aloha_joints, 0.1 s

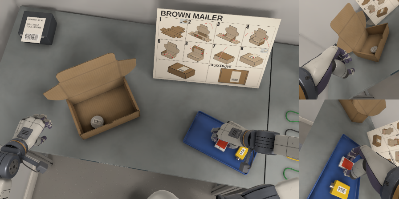R joints -11 84 -45 120 24 -13 30, 308 -320 21, 0 0 -100, 77 64 0, 36, tips 15 22 124, 24 72 125, 6 73 125, -10 41 58, -22 41 52. L joints 1 51 -9 118 58 -53 -7, 494 268 159, 18 -12 -98, -82 53 -21, 26, tips 15 -26 125, 21 -67 126, 4 -67 125, -12 -68 122, -27 -70 109. Torso joints 839. Camera 129 4 1245, 32 -9 -94, -29 -96 -1
[0.017, 0.896, -0.151, 2.053, 1.011, -0.921, -0.128, 0.27, 0.015, -0.026, 0.125, 0.021, -0.067, 0.126, 0.004, -0.067, 0.125, -0.012, -0.068, 0.122, -0.027, -0.070, 0.109, -0.197, 1.466, -0.780, 2.097, 0.420, -0.231, 0.529, 0.37, 0.015, 0.022, 0.124, 0.024, 0.072, 0.125, 0.006, 0.073, 0.125, -0.010, 0.041, 0.058, -0.022, 0.041, 0.052, 0.839]

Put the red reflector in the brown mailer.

[0.017, 0.894, -0.152, 2.051, 1.010, -0.919, -0.131, 0.27, 0.015, -0.026, 0.124, 0.021, -0.067, 0.126, 0.004, -0.067, 0.126, -0.012, -0.068, 0.122, -0.027, -0.070, 0.109, -0.044, 1.476, -0.946, 2.094, 0.350, -0.224, 0.610, 0.22, 0.016, 0.032, 0.122, 0.023, 0.067, 0.124, 0.006, 0.068, 0.124, -0.010, 0.041, 0.057, -0.021, 0.041, 0.052, 0.840]
